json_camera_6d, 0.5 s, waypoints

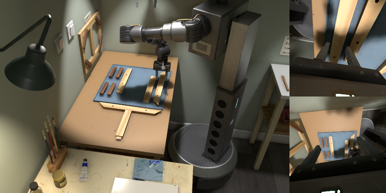R 10 -616 1930, -1 78 62, 100 2 -1, 110. L 113 -125 1944, -1 78 62, -98 -13 15, 50. Base. Camera 1163, 1 -79 -62
{"right": {"position": [0.010, -0.616, 1.930], "rotation": [0.022, -0.620, 0.784, 1.000, 0.019, -0.013], "gripper": 0.110}, "left": {"position": [0.113, -0.125, 1.944], "rotation": [-0.201, 0.611, -0.766, -0.980, -0.131, 0.153], "gripper": 0.050}, "base": [0.000, 0.000, 0.000]}

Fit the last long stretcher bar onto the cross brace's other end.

{"right": {"position": [0.010, -0.616, 1.930], "rotation": [0.022, -0.620, 0.784, 1.000, 0.019, -0.013], "gripper": 0.110}, "left": {"position": [0.114, -0.114, 1.954], "rotation": [-0.202, 0.604, -0.771, -0.979, -0.130, 0.155], "gripper": 0.050}, "base": [0.000, 0.000, 0.000]}
